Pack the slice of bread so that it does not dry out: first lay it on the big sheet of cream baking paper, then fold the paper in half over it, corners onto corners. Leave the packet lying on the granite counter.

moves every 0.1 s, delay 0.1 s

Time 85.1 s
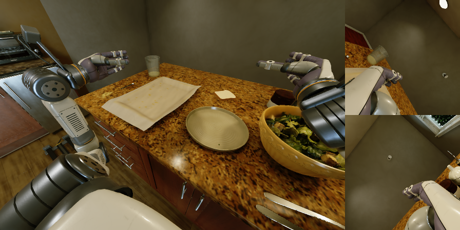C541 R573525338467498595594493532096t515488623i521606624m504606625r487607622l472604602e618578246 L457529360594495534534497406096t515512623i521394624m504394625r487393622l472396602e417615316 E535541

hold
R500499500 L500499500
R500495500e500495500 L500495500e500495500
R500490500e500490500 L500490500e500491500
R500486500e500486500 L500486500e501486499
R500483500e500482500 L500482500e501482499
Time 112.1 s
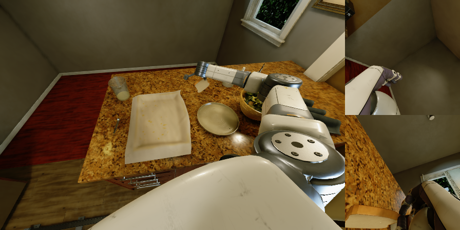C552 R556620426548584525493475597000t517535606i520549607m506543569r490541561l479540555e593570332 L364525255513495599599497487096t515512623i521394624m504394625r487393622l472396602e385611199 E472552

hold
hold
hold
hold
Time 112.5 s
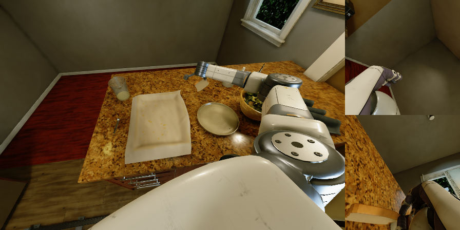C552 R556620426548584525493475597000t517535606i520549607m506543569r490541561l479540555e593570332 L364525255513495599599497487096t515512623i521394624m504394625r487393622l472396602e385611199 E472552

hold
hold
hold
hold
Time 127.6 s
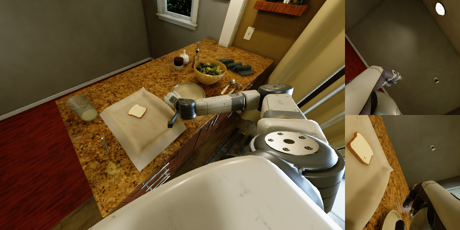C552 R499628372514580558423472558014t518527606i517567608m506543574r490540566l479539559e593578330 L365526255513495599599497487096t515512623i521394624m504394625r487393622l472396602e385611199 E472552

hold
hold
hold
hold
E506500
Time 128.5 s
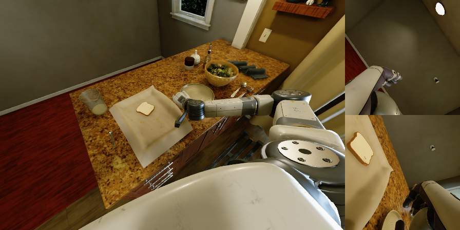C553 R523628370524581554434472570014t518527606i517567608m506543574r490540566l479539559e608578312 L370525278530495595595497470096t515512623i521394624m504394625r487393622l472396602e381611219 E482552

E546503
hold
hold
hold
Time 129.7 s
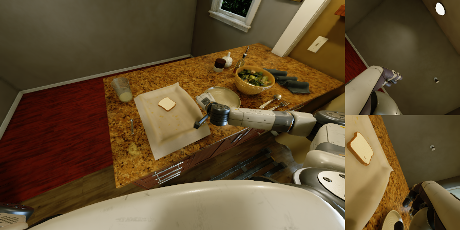C553 R544628364532581550446472580028t518518617i516580621m506544589r490538576l480537563e620578294 L379525298544495589589497455096t515512623i521394624m504394625r487393622l472396602e380611238 E491553

Rt499476503i504516501m499558526r498567537l491561537
Rt497488499i503508499m500533507r499549514l491560514
Rt498495499i502505499m500515500r501523500l497535496
Rr500509498l501512495
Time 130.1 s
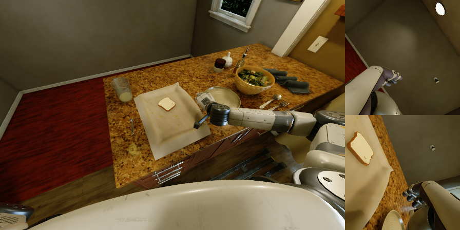C553 R544628364532581550446472580096t516490623i520604624m504601625r487600623l471596607e620578294 L379525298544495589589497455096t515512623i521394624m504394625r487393622l472396602e380611238 E491553

Rr500506499l501507496
Rl500506497
hold
Rt500504501i500493501m500495500r500495500l500498501 L501501501t500496501i500504501m500505500r500505500l500503502
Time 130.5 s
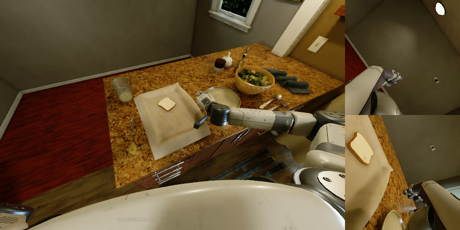C553 R544628364532581550446472580096t515488623i521606624m504607625r487606621l472604602e620578294 L379525298544495589589497455096t515512623i521394624m504394625r487393622l472396602e380611238 E491553

R500501496500500502500t500511502i500483502m500488500r500488500l500492504 L505509507500503502500
R499502491499500504500t500515501i500485501r500488500 L510519516499506504500i500507501m500505500r500505500l500503502
R498502486499499506500t500512500i500488500m500489500r500488500 L515529524499508506500t500495500m500505500r500505500l500504502
R498503482498499507500t500509500i500491500m500488500r500488500l500493503 L520535528498509507500t500489502i500505501m500502500
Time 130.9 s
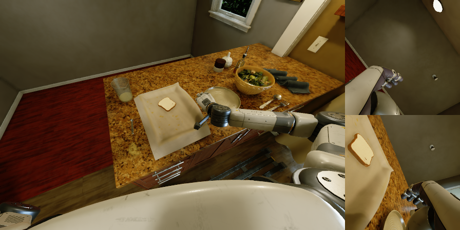C553 R544628362529582549447471580077t515501625i521590626m504595625r487594622l472597606e621577292 L382531302550498587587500450093t515508624i521401626m504399625r488399622l472399604e387617238 E491553

R499504480498499507500t500504500i500496500m500488500r500495500l500488503 L524538528498510508500t500497500i500501500m500503500
R498504479498499508500t500505500i500496500m500495500r500495500 L526538527499510508500t500490501i500505500m500503500
R498504479498500508500m500497500r500497500 L527537525499510507500t500503499i500499499m500501500
R498504479498500508500 L529537525498510507500
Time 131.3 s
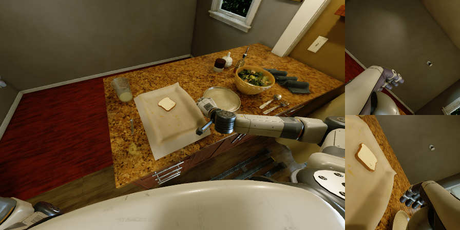C553 R543630353519586547450467580061t515508625i521583626m504584626r487585622l472585609e625577287 L393547314562506579578508438079t515499625i521406626m504403625r488402622l472402606e400626236 E491553

R497505480498499508500t500500499 L530536524498510508500
R498507480498499508500t500503500i500498500m500498500 L530536523498510508500i500499500
R498508480498499508500t500501500i500499500m500499500 L530537523498510508500
R498508480498499508500t500502500i500501500 L530537524498510507500e519508497
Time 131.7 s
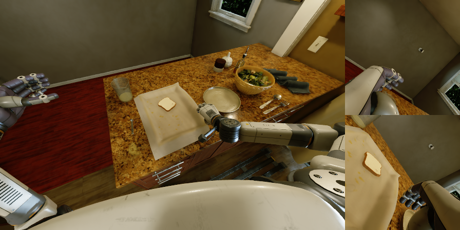C553 R541632344508589545453463580056t515510624i521581625m504582626r487583622l472585609e628576281 L406563323571515568567515427086t515503624i521403625m504403625r488402622l472402606e409631233 E491553

R498509481498499508500i500501500 L529537525499510507500
R498511482498500508500 L528537526499510508500
R498512482499500507500 L528537526498510508500
R498512483499499507500 L527537526498510508500
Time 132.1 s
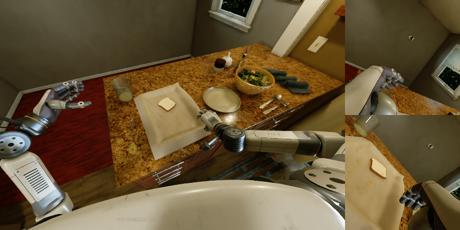C553 R540637336497590543457460581055t515512624i521582625m504582626r487583622l472585609e629576277 L419579334579525556553520418086t515504624i521403625m504403625r488402622l472402606e414633233 E491553

R498513483498499507500 L527537527498510508500
R499513483498499507500 L528537527498510508500
R498512484499499506500 L528537527498510508500e505501515
R499511486499500506500 L528537527499510508500
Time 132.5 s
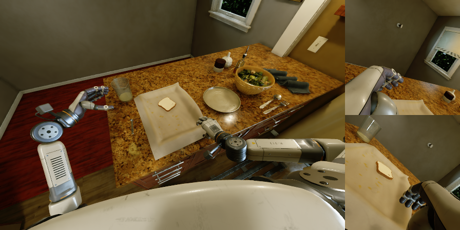C553 R539642329488590541460457581055t515512624i521582625m504582626r487583622l472585609e631577273 L431596345583536543537523410086t515504624i521403625m504403625r488402622l472402606e416633238 E491553

R499509488499500505500 L528536527499510508500
R499507491499500503500e500500500 L527537526498510508500
R499504495 L527537526498510507500
L528537527498510507500
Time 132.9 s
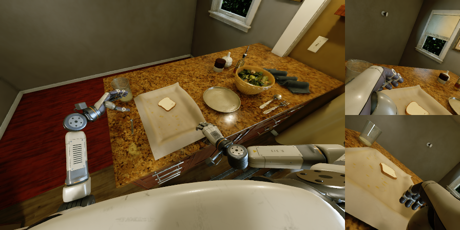C553 R538645324482590540462456582055t515512624i521582625m504582626r487583622l472585609e631578273 L443612355584546529520524405086t515504624i521403625m504403625r488402622l472402606e417632246 E491553

L529537527498510508500
L529537527499509508500
L529536527499509508500
L527535526499510508500e500488531
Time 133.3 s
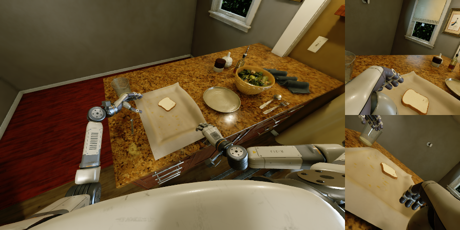C553 R538645324482590540462456582055t515512624i521582625m504582626r487583622l472585609e631578273 L456628366582555516503523403086t515504624i521403625m504403625r488402622l472402606e420630258 E491553

L523530522499508507500e498488528
L516524516499506506500e498489521
R500500500 L510513509e499493512
Le499497504
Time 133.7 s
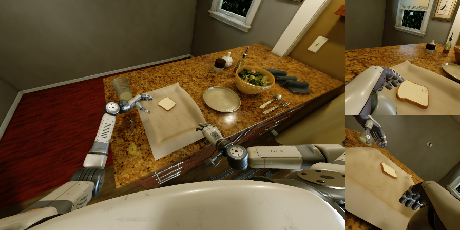C553 R538645324482590540462456582055t515512624i521582625m504582626r487583622l472585609e631577272 L465640374578563505489522403086t515504624i521403625m504403625r488402622l472402606e419625268 E491553

hold
hold
R502510502504500503500 L502511501e498500500
R503520504508500505500 L505521502e497499501
